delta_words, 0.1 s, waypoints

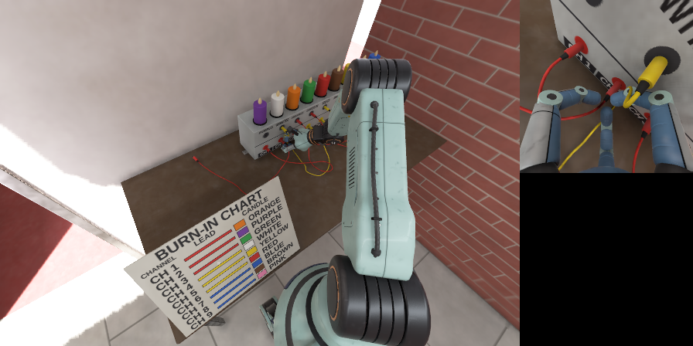R 118 697 672, -59 69 42, 59 1 81, 16, tips 0 -17 133, 13 8 131, -13 8 131. Base. Head -28 54. Camera 749, 0 81 59, 100 0 0

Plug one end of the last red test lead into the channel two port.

R right 17 up 16 near 15 open 9t500497500i505502501m496503501 B500500500 E502500
